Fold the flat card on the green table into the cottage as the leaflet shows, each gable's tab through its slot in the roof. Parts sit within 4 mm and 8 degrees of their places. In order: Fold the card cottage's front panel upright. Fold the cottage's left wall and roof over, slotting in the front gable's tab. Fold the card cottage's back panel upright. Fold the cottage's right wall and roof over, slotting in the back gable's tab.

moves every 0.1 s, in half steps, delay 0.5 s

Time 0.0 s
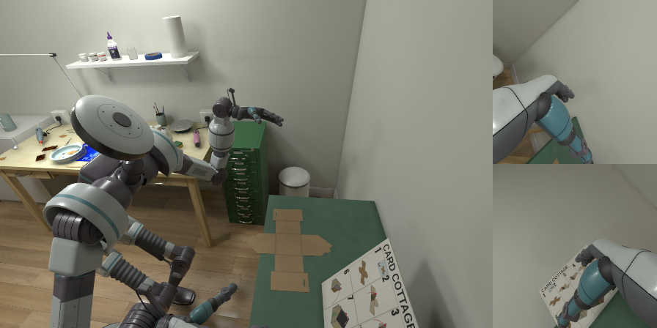C536 R488652318586510550551477417119t521486652i530630654m506630655e347736306 L517635521561510421428465440119t521513652i530370654m506370654e435732555

hold
R500496500 L500498500
R500490500e507498508 L500490500e494490505
R498480501e509494513 L498480501e489478509
R497472500e510486515 L498472501e488470510
R497466500e510478512 L498466501e489464509
R500456500e513470510 L500456500e492456509
R500450500e515464508 L500450500e494450511
R500444500e517462504 L500444500e499444514
R500446500e515462503 L500446500e499448511
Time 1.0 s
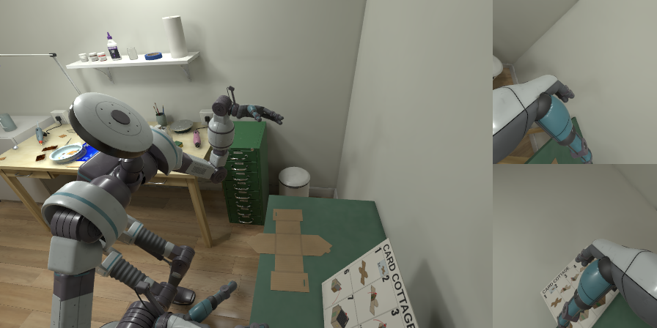C536 R488648319586510550551477417119t521486652i530630654m506630655e349734307 L517631521561509421428465440119t521513652i530370654m506370654e434727556

R502454499499500498500e510464505 L500454500499500498500e497454505
R502462499e504468507 L500462500e493462501
R500462500e507466508 L497460500e496460501
R498456501e508464506 L498456501e500456503
R500458500e508464506 L500458500e498458501
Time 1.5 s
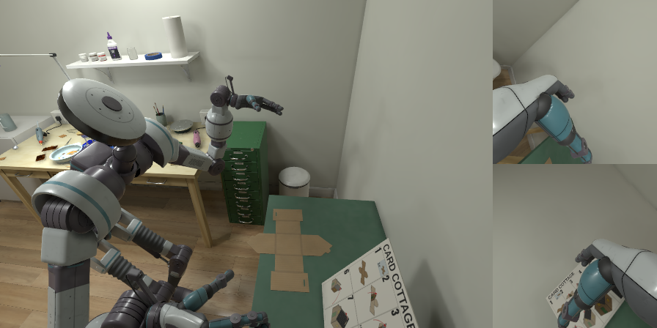C536 R488634319586510550551477417119t521486652i530630654m506630655e353724309 L517618521561509421428465440119t521513652i530370654m506370654e433713560

R500456500e508464506 L500458500e498456501
R500458500e505462506 L500458500e498458501
R500454500e507462505 L500454500e500454503
R500456500e505462506 L500456500e500456500
R500456500e504462507 L500458500e497458497
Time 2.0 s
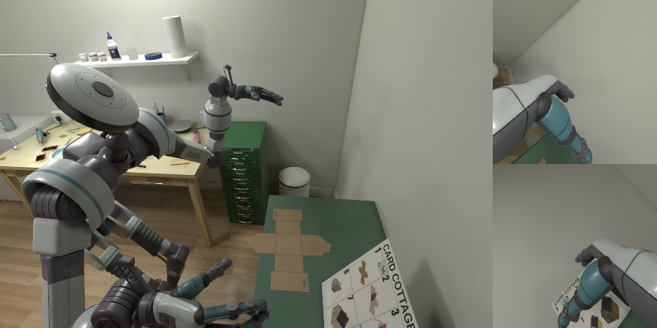C536 R488623318586509550551476417119t521486652i530630654m506630655e355715311 L517606522561509421428465440119t521513652i530370654m506370654e432702560

R500458500e502462509 L500458500e497458497
R500454500e505460509 L498452501e499454498
R499452498e505458509 L497452500502500499500e497454497
R497452500e503458510 L497454500e495454497
R498454501e502458511 L500456500e493456495
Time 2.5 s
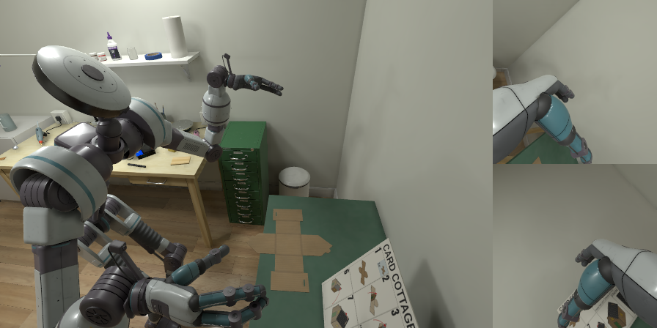C536 R488611319586509550551476417119t521486652i530630654m506630655e356705312 L517595521561509421428465440119t521513652i530370654m506370654e432691560

R500452500e502456511 L500452500e495454494
R500452500500500497500e500456513 L498452501e495454491
R500454500e499458514 L498454501e495456491
R500460500e500460516 L500458500e492458491
R500460500e502458517 L500460500e489458491
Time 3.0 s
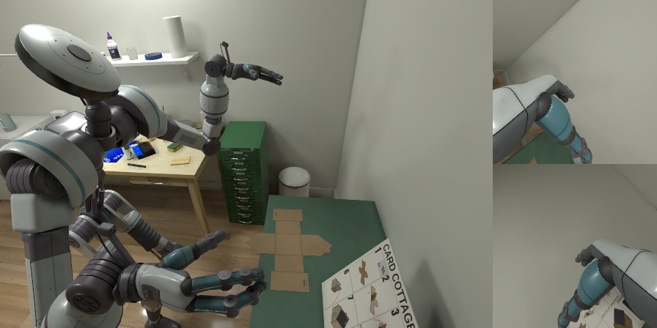C536 R488598319586509550551476417119t521486652i530630654m506630655e358694315 L517581522561509421427466440119t521513652i530370654m506370654e431678559

R500462500e499458517 L500460500e487460488
R500464500500502503500e499458520 L500464500e487462485
R500472500e494462524 L502472499e482466482
R502484499e491470523 L504484499e480474483
R503496497500500503500e494482518 L504494499500500503500e488484489
